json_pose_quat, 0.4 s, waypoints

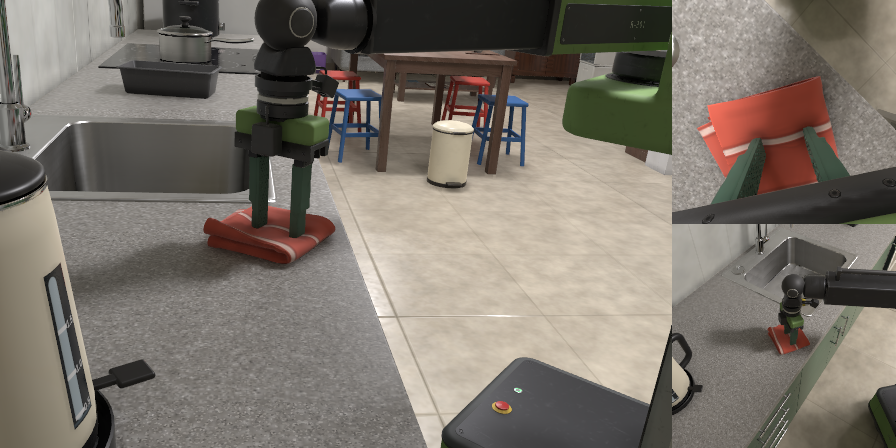R 282 807 938, 0 0 -100, -98 -18 0, 46. Camera -272 1434 1261, 55 -75 -36, -79 -61 6
{"arm": {"position": [0.282, 0.807, 0.938], "rotation": [0.002, -0.767, 0.641, 0.000], "gripper": 0.046}}

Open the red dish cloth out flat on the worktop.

{"arm": {"position": [0.307, 0.776, 0.938], "rotation": [0.002, -0.581, 0.814, -0.001], "gripper": 0.045}}
